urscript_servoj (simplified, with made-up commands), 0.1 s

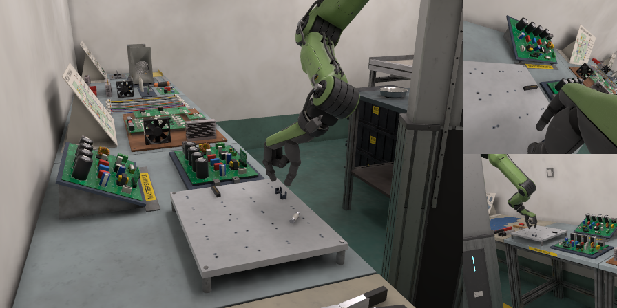R joints -33 35 109 -100 130, 163 -430 62, -3 -3 -100, -45 -89 4, 11, tips 15 29 124, 15 65 125, 6 44 74, -10 40 66. Torso joints 892. Base. Camera 1013 -370 414, -93 -19 -33, -19 98 -2
servoj([-0.5782, 0.6035, 1.9104, -1.7393, 2.2688])
rq_move(226)
set_thumb([0.015, 0.029, 0.124])
set_index([0.015, 0.065, 0.125])
set_middle([0.006, 0.044, 0.074])
set_ring([-0.010, 0.040, 0.066])
set_torso([0.892])
set_base([0.000, 0.000, 0.0000])

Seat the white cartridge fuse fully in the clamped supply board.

servoj([-0.5801, 0.6046, 1.9117, -1.7378, 2.2705])
rq_move(225)
set_thumb([0.015, 0.028, 0.125])
set_base([0.000, 0.000, 0.0850])
